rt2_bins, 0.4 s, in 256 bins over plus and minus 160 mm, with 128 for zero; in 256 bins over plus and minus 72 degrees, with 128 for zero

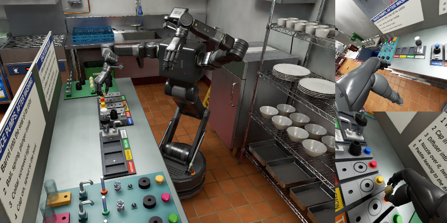R 472 -298 1006, -1 0 -100, 99 -13 -1, 21, tips 15 30 124, 24 66 125, 6 66 125, -10 42 56, -22 42 51. L 438 165 1274, 0 0 -100, -100 0 0, 96, tips 15 12 123, 21 -106 124, 4 -106 125, -13 -107 122, -28 -104 102. Base. Camera 1510 761 1705, -75 -43 -50, -50 86 2

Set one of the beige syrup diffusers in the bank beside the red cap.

0 160 192 120 128 128 135 239 128 128 128 128 128 128 128 128 128 128 128 128 128 128 128 128 128 128 128 128 128 0 128 128 128 128 128 128 128 128 128 128 128 128 128 128 128 128 128 128
